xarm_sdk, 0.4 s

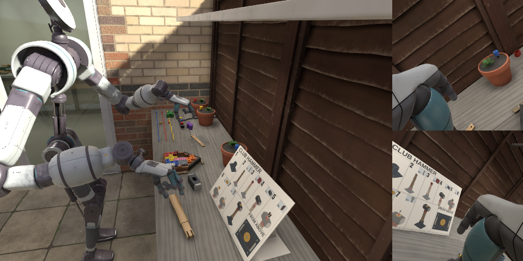R 518 -599 950, 38 -28 -88, 76 -46 47, 36, tips 22 19 153, 22 96 155, 8 54 93. L 676 43 1009, 22 -2 -97, -97 12 -22, 48, tips 22 -12 153, 22 -105 155, 9 -54 93. Base. Camera 453 -1340 1571, 19 89 -42, 98 -20 2
right.set_servo_cartesian([517.6, -599.4, 949.8, 152.2, 2.3, 57.8])
right.set_gripper_position(254)
right.move_thumb(21.6, 19.5, 153.1)
right.move_index(21.8, 96.3, 155.0)
right.move_middle(8.4, 54.4, 92.8)
left.set_servo_cartesian([676.3, 42.9, 1009.0, -167.1, 0.5, -97.2])
left.set_gripper_position(340)
left.move_thumb(21.8, -11.5, 153.4)
left.move_index(21.6, -104.6, 154.8)
left.move_middle(8.8, -54.4, 92.5)
base.move(0.0, 0.0, 0.0)

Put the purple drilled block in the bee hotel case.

right.set_servo_cartesian([517.6, -599.3, 949.5, 152.3, 2.3, 57.7])
right.set_gripper_position(256)
right.move_thumb(21.7, 19.1, 153.2)
right.move_middle(8.4, 54.5, 93.0)
left.set_servo_cartesian([703.5, 145.9, 1011.5, -165.4, 1.1, -99.3])
left.set_gripper_position(341)
left.move_thumb(21.9, -11.1, 153.4)
left.move_index(21.6, -104.8, 154.8)
left.move_middle(8.8, -54.4, 92.7)
base.move(-0.1, 0.0, 0.0)
